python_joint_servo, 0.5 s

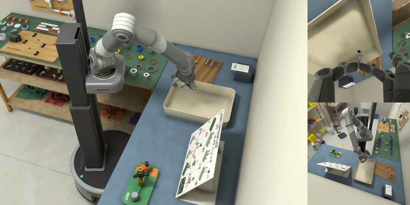R joints 59 36 53 120 -14 40 -148, 539 4 188, 13 42 -90, -65 72 24, 2, tips 0 -14 158, 30 95 176, 0 11 160, -30 95 176. Torso joints 828. Base. Camera 337 -1371 1413, 0 70 -71, 100 -1 0
arm.servo_j([1.026, 0.626, 0.933, 2.092, -0.246, 0.695, -2.585])
arm.gripper.move(0.002)
arm.move_thumb(0.000, -0.014, 0.158)
arm.move_index(0.030, 0.095, 0.176)
arm.move_middle(0.000, 0.011, 0.160)
arm.move_ring(-0.030, 0.095, 0.176)
torso.move(0.828)
base.move(0.000, 0.000, 0.000)

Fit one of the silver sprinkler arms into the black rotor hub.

arm.servo_j([1.187, 0.417, 0.791, 2.185, -0.194, 0.800, -2.377])
arm.gripper.move(0.000)
arm.move_thumb(0.000, -0.009, 0.155)
arm.move_index(0.030, 0.094, 0.176)
arm.move_middle(0.000, 0.003, 0.155)
arm.move_ring(-0.030, 0.096, 0.175)
base.move(0.000, 0.000, -0.001)
